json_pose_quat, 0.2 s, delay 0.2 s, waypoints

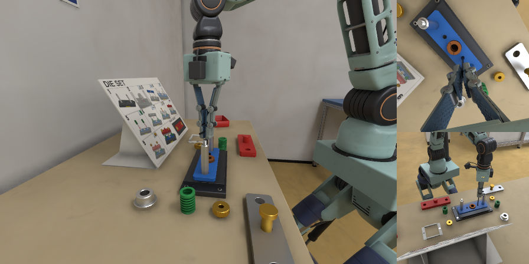R 513 34 136, 0 0 -100, -79 62 0, 4. Base. Camera 565 467 272, -7 -95 -30, -100 7 -1
{"arm": {"position": [0.513, 0.034, 0.136], "rotation": [0.002, -0.438, 0.899, 0.002], "gripper": 0.004}, "base": [0.000, 0.000, 0.000]}

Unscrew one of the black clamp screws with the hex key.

{"arm": {"position": [0.514, 0.034, 0.128], "rotation": [0.002, -0.390, 0.921, 0.002], "gripper": 0.000}}
